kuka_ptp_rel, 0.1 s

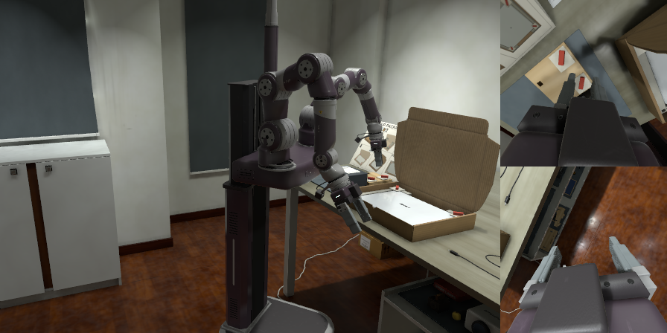R joints 16 -7 62 120 -13 -30 1, 369 -251 160, 56 -5 -82, -8 -100 1, 93. L joints 69 40 26 78 21 32 -82, 265 613 127, 21 1 -98, 8 -100 0, 32. Torso joints 718. Base. Camera 596 -1422 662, -44 85 -27, 89 46 1

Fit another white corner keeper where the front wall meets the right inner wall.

L: PTP_REL {A1 0.54, A2 4.83, A3 -2.56, A4 -5.45, A5 -1.19, A6 2.99, A7 1.57}
